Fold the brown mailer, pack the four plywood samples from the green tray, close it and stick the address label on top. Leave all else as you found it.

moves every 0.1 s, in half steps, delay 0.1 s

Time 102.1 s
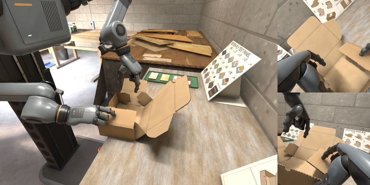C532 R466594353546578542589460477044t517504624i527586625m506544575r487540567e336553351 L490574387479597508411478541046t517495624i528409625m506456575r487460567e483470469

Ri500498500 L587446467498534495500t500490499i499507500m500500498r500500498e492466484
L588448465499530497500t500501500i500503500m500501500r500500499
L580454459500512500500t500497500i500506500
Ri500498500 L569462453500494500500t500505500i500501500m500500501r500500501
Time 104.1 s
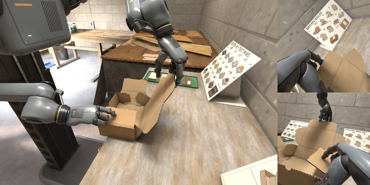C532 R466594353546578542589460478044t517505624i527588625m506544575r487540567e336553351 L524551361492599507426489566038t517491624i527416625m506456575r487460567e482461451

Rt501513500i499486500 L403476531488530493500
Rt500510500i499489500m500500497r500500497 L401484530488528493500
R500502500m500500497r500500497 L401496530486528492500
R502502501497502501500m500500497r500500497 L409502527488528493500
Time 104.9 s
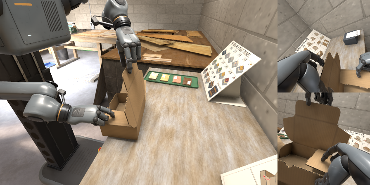C532 R467596353547582533588457479032t517513624i526579625m506544568r487541561e337553356 L491545371504600492453509588039t517491624i527415625m506456575r487460567e478463479

R503510503481510503500t499500500m500500502r500500502e507494555 Li500501500
R501504503t500502500i500498500m500500503r500499503e504498521 L503500499
Rt500501500 L513496495505494504500e499480482
Ri500498500m500500502r500500502 L524490488510486506500i500502499e497464464
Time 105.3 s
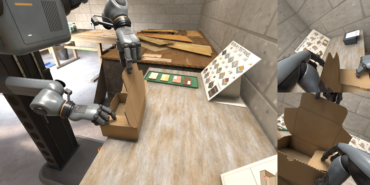C532 R467598353549585518587455479033t517513624i527580625m506544570r487541562e338551367 L491545371504600493453508588039t517491624i527415625m506456575r487460567e478463479

Ri500498500m500500502 L530486486512484507500e497462460
Rr500500502 L529482488511486505500e494464463
L524460495506494502500e485462483
Rm500500501 L513442505498504499500i500499501e475464513
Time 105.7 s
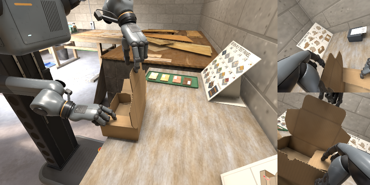C532 R467598353549585518587455479033t517513624i527581625m506544572r487541564e338551367 L497543369499600500443499582038t517491624i527417624m506456575r487460567e477455471

L491454542492512494500e468484562
L474478574489516491500
Rt500493500i501505500 L479494556492512494500
L492500520496504498500
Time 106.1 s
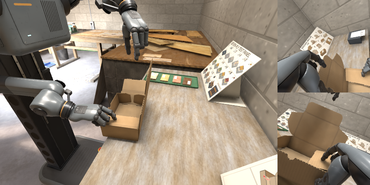C532 R467598353549585518587455479033t517513624i527581625m506544573r487540565e338551367 L496533377502600496449505586039t517491624i527416625m506456575r487460567e470452483

Rt500497500i500501500m500500502r500500501
Rt500496500i500503500
Rr500500501
Ri500503500
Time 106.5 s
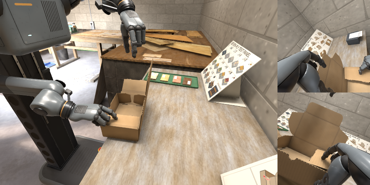C532 R467598353549586518587455479040t517508624i527586625m506544575r487540566e338551367 L495533379503600494451507587039t517491624i527416625m506456575r487460567e469453486

L498500504
Ri500501499 L498500504
hold
hold
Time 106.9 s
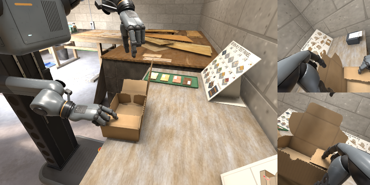C532 R467598353549586518587455479045t517505624i527589625m506544575r487540566e338551367 L494533379503600494451507587039t517491624i527416625m506456575r487460567e469453487

Ri500499500
hold
Ri500498501 Lt500501500i500499500m500500501
Ri500497501 Lt500505500i501493500m500499511r500501505
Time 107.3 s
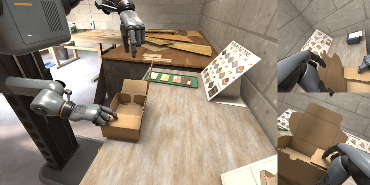C532 R467598353549586518587455479045t517505624i527589624m506544575r487540566e338551367 L494533380503600494451507587039t517491624i527416625m506456575r487460567e469453487

R500502500 Lt500513500i501485500m500488532r500499524
Lt500518499i502484499m500458546r499473549
Ri500497500 Lt500517498i501485498m500445538r496446550
Lm500454518r495436530
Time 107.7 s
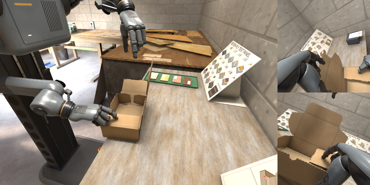C532 R467598353549585518587455479045t517505624i527589625m506544575r487540566e338551367 L494533379503600494451507587072t517506624i528401625m506435616r487451604e469453487

Lm500475503r496455507
Lm500486500r498483498
Ri500497500 Lm500492500r499493498
L506504518498504499500t500495501i500505501m500508499r500504499
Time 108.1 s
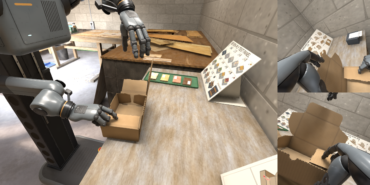C532 R467598353549585518587455479045t517505624i527588625m506544575r487540566e338551367 L495533379503600494451507587096t517513622i529394624m506396625r482397621e469453487

L517510553492512499500t500490501i499510501m500511499r501510500
Ri500497500 L524514577487518499500t500488502i499512501m500511500r501512500
Ri500497500 L523518585487518499500t500487501i499512500m500510500r501512500
L519524579488516497500t500487500i499512500m500512500r501512500e452520558
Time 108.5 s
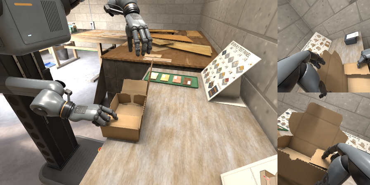C532 R467598353549586518587455479044t517505624i527588625m506544575r487540566e338551367 L498536392503599487460513591080t517503624i528405625m506406624r483406621e463456497

L515530569490516498500t500489500i499512500m500512500r501512500e460526549
L511534563492516499500t500489500i499512500m500512500r501512500e468532541
L509536562492516499500t500489500i499511500m500510500r501506500e471538538
L507540566492518499500t500491500i500505500m500505500r500505500e475544533
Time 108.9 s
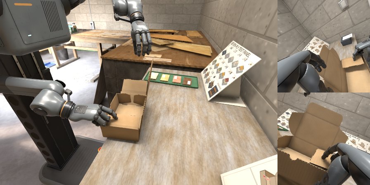C532 R467598353549585518587455479044t517505624i527588625m506544575r487540566e338551367 L501542407503598478471522593052t517489624i527420625m506420625r485421621e454462508

Ri500497501 L499548565490518498500t500501500i500501500m500501500r500504500
L493556560490520498500t500498500i500504500m500502500
L486562550488520497500i500502500m500502500
L477566540487520499500t500496500m500501500
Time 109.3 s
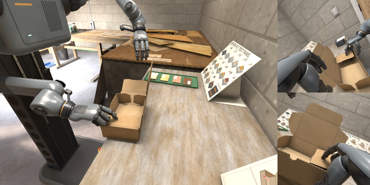C532 R467598353549586518587455479044t517505624i527587625m506544575r487540566e338551367 L501554421501596470484529594043t517484624i526425625m506424624r485425621e449470515

Ri500497500 L478562532489516500500t500499500
L483550525492512499500t500499500e504534506
L484544522494512500500e498540510
L486548524492512499500e498550510
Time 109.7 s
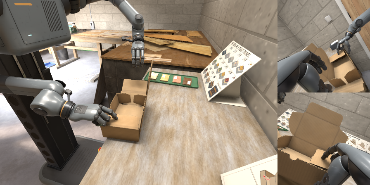C532 R467598353549586518587455479044t517505624i527587625m506544575r487540566e338551367 L497565427499593464493536593040t517482624i526426625m506425624r485425621e449476516

L491556531490514498500e495560511
L497562538490516498500e499568508
Ri500498500e501500503 L504568543490516498500e501572503
Ri500498499 L508570544490516498500e497574501
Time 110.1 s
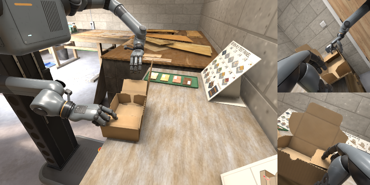C532 R467598353549586518587455479044t517505624i527587625m506544575r487540566e338551367 L495579435496590457506544590040t517482624i526426625m506425624r485425621e449489518

L505564535e497570497
L504554521e493556497
L502548516e493548495
L501546509500500500500e494546493
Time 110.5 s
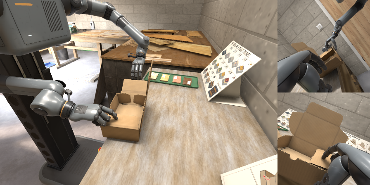C532 R467598353549586518587455479044t517505624i527587624m506544575r487540566e338551367 L496592441493588454511547588040t517482624i526426625m506425624r485425621e448504518

L496532472e492546492
L490512435e490542494
Ri500498501 L487478423e492520499
L487452427m500501500
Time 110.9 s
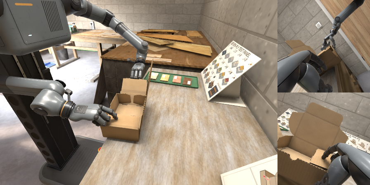C532 R467598353549586518587455479044t517505624i527587624m506544575r487540566e338551367 L494597433493588453511547587040t517482624i526426625m506425624r485425621e446514516

L488444430
L488448430
L488456426
L487464423m500499500
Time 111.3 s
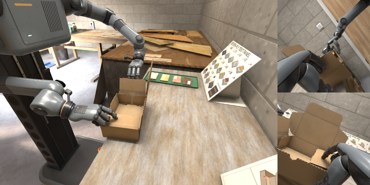C532 R467598353549586518587455479044t517505624i527588625m506544575r487540566e338552367 L492586417493588454511547588039t517482624i526426625m506426624r485425621e448512516

L486480425500500500500e530500480
L488496434
L491510449
L492520462m500498501
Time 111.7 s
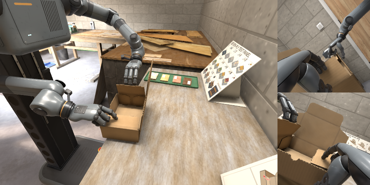C532 R467598353549586518587455479044t517505624i527587625m506544575r487540566e338551367 L489583402493588454511547588039t517482624i526426625m506426624r485425621e454513512

L497528477
L499534487m500500501
L500540496m500501500
L501540503
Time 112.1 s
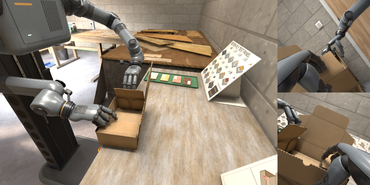C532 R467598353548586518587455479044t517505624i527586625m506544575r487540566e338551367 L488589397493588453511547588040t517482624i526426625m506425625r485425621e456518508

Ri500501500 L500534504m500500499
L500528504
L500516500e503502497
Ri500501500
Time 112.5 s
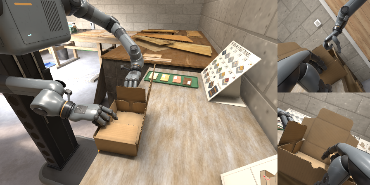C532 R467598353548586518587455479044t517505624i527586625m506544575r487540566e338551367 L488596398493588454511547588039t517482624i526426625m506426624r485425621e455523506

L502500501
hold
L502500505
L516498530500502500500
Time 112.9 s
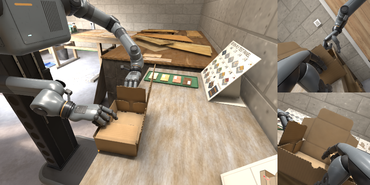C532 R467598353548586518587455479044t517505624i527587625m506544575r487540566e338551367 L488596398493588454511547588039t517482624i526426625m506426624r485425621e455523506

L530496558503506499500m500499501
L528490572514506497500
L518482570526502496500
L508462542530500495500
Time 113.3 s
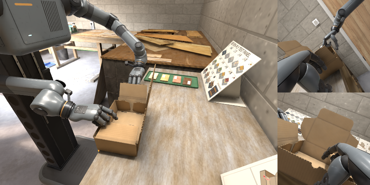C532 R467598353548586518587455479044t517505624i527587625m506544575r487540566e338551367 L494595412493592460515540590040t517482624i526426625m506425625r485425621e454519509

L500446506532500496500e523422507
L494438472532500496500e537428489
Rm500500499 L490440446532500496500e542450476
L486446434533500494500e545478465
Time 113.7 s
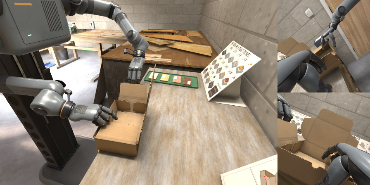C532 R467598353548586518587455479044t517505624i527587625m506544575r487540566e338551367 L494583412497598483516517597039t517482624i526426625m506425625r485425621e458503511

L484454428531500493500m500500499e550494453
L487472432526498496500
Rm500500501 L490492442519498497500
L492506456510500498500
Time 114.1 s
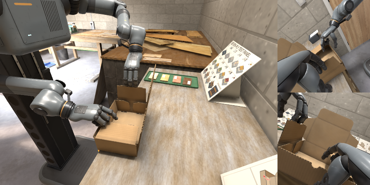C532 R467598353548586518587455479044t517505624i527587625m506544574r487540566e338551367 L491575397500600505516495599039t517482624i526426625m506426624r485425621e469501501

L494518467
L494524472497500501500
L494530474496500500500m500499501
L494536474491500501500
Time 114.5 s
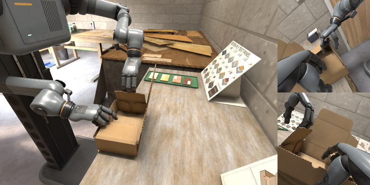C532 R467598353548586518587455479044t517505624i527587625m506544575r487540566e338551367 L489579390500600506516494599039t517482624i526426625m506426624r485425621e473506494

L495540476486500503500
L497542486477500503500
L498542495469500507500
L499540502465500507500
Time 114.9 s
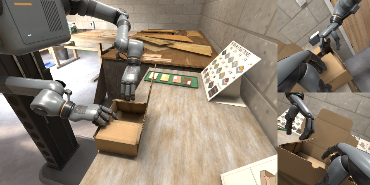C532 R467598353548586518587455479044t517505624i527587625m506544575r487540566e338551367 L488588385498600492516508598039t517482624i526427625m506425625r485425621e472513493

L501538503465500505500
L501536503465500505500i500498500
L500530500467500506500i500499500
L501518498479500504500
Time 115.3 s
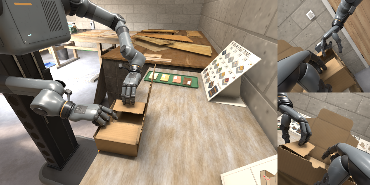C532 R467598353548586518587455479044t517505624i527587625m506544575r487540566e338551367 L488594385494594466515535593039t517482624i526425625m506426624r485425621e466520497

Le494512500
L502504501
hold
hold
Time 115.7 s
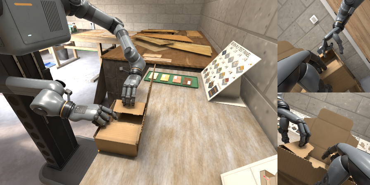C532 R467598353548586518587455479044t517505624i527587625m506544575r487540566e338551367 L488596384493591460515541590040t517482624i526425625m506425625r485425621e463525497

Lm500501500
L503508497504500500500
L506514492512500498500
L507516488523500497500
L504516491532500496500m500502500
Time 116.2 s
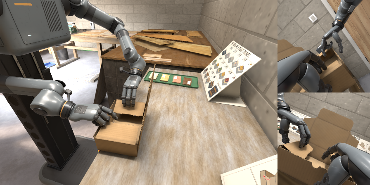C532 R467598353548586518587455479044t517505624i527587625m506544575r487540566e338551367 L488597383493593463515537591040t517482624i526425625m506425624r485425621e465524496

L501514492535498495500e545454465
L499514493535498493500i500501500
Rm500500501 L500518496533500494500
L501522498526500496500
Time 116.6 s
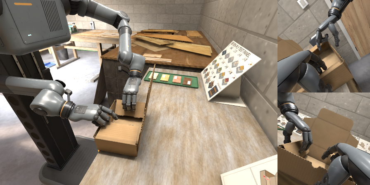C532 R467598353548586518587455479044t517505624i527587625m506544575r487540566e338551367 L489600382497599487516513598040t517482624i526425625m506425624r485425621e474516488

L503522499517500496500
L500520500
L500516500t500494500m500500501r500505500
L501512503m500499500
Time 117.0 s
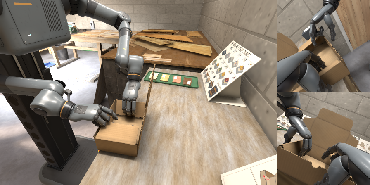C532 R467598353548586518587455479044t517505624i527587625m506544575r487540566e338551367 L489604382500600500516500599039t517482624i526426625m506426624r485425621e476518483

L501506503r500505500
L500502504t500495500r500499500
L501502507t500495500
L501502507
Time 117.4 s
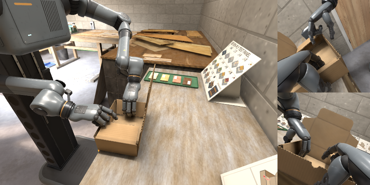C532 R467598353548586518587455479044t517505624i527587625m506544575r487540566e338551367 L489606383500600500516500599034t517476624i526426625m506425625r485429621e475518483

Rm500500499 L501500507t500496500
Lt500495500
L501500503t500499500i500501500
Lt501488496i499508499m500504499r500502499
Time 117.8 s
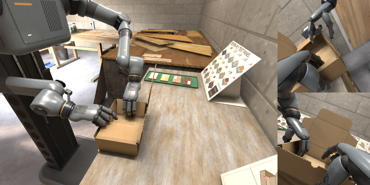C532 R467598353548586518587455479044t517505624i527587625m506544575r487540566e338551367 L489606384500600500516500599030t517472624i526425625m506424625r485426621e475518484

L500506500503498499500t502477491i499515497m500508498r500504499
L500514500509498499500t503469486i498519495m500510497r500506499
R500488500 L499518497513500499500t503475489i499517495r500504499
R500468500e492500492 L499520497516500498500t503481492i499516495m500507498r500503500
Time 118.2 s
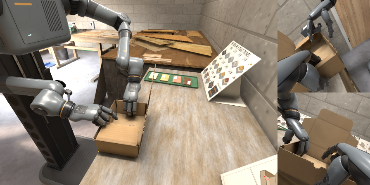C532 R467598353548586518587455479044t517505624i527587625m506544574r487540566e338551367 L489608385500600503515497599012t517460620i525432624m506430623r485430620e475518483

R495452491504498500500e482500460 L498522499514500497500m500506499r500503500
R487440475511494500500r500500501e470496421
R485438457515492500500e470490395 L500518500t504480491i499512497r500503500
R490446442515490500500 Lt504479490i499512497r500503500
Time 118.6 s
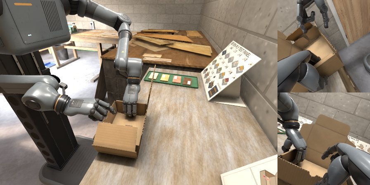C532 R465588351548585522587456479044t517505624i527587625m506544574r487540567e334551359 L489609384502599511515489598007t517459620i525436622m506434622r486433620e476519480

R497456434514490502500
R504464428514490502500
R508468423515490500500 L499518502r500504499
R509470421515492500500
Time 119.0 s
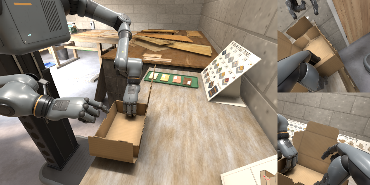C532 R463578338546582534589459481044t517505624i527587625m506544574r487540567e332546331 L489609384502599511515489598006t517459620i525437623m506435622r486434621e476519480

R508478438513494501500
R505490472
hold
hold
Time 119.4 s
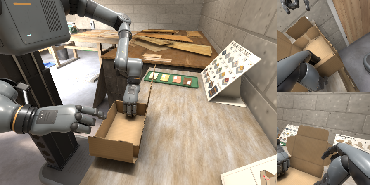C532 R464572326544579544590460481044t517505624i527587625m506544574r487540567e333534310 L489609384502599511515489598006t517459620i525437622m506435622r486435620e476519480

R503502499
hold
hold
R504504495
